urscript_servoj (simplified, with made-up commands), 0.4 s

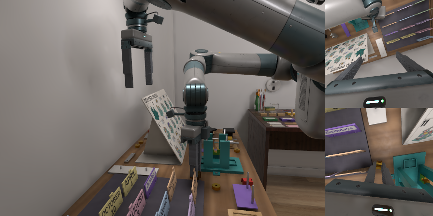R joints 97 -7 -108 100 -86 70 -67, 442 163 29, 0 0 -100, -12 -99 0, 20. L joints 118 30 -99 86 -67 97 -124, 633 167 328, 0 0 -100, 0 100 0, 128. Torso joints 663. Camera 281 793 363, 39 -90 -17, -92 -39 -3
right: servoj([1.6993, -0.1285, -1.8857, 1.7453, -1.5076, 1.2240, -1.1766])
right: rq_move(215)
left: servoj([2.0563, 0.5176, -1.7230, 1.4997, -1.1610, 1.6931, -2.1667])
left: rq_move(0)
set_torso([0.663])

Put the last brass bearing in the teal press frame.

right: servoj([1.8332, -0.0932, -1.7591, 1.7671, -1.3549, 1.3136, -1.2156])
right: rq_move(254)
left: servoj([2.0580, 0.5168, -1.7223, 1.4980, -1.1597, 1.6951, -2.1671])
set_torso([0.662])
